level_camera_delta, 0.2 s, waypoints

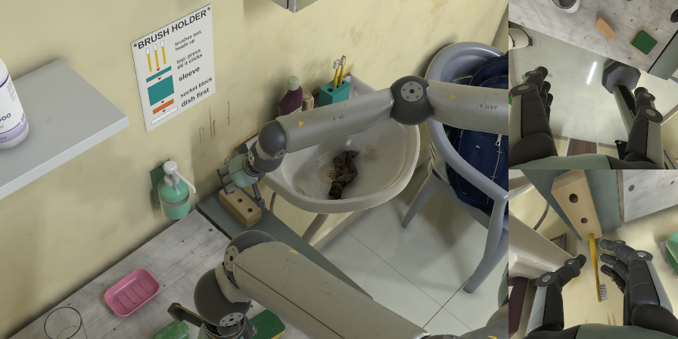R -30 1131 961, -29 86 43, -89 -8 -46, 20, tips 0 -19 145, 23 18 147, 0 18 147, -23 18 147. L -31 921 381, 0 100 0, 53 0 85, 126, tips 0 76 145, 23 -74 147, 0 -74 147, -23 -74 147. Base. Camera 1259, 1 75 66, 100 -1 0

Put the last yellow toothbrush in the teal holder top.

R489508519501500501501t500499500i500501500m500501500r500501500 L500500500500500500500 B500500500
